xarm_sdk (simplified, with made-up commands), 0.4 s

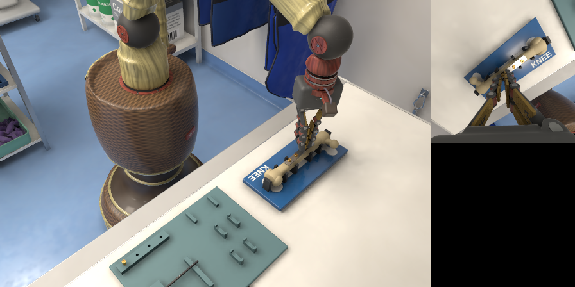R 635 -155 78, 0 0 -100, -81 -59 0, 6. Base. Camera 757 -825 730, -34 61 -72, 88 48 0
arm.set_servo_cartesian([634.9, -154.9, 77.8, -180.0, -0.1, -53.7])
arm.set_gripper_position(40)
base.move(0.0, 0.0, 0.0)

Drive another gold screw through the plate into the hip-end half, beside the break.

arm.set_servo_cartesian([640.3, -153.8, 77.1, -180.0, -0.1, -103.1])
arm.set_gripper_position(2)
base.move(-0.2, 0.0, 0.0)
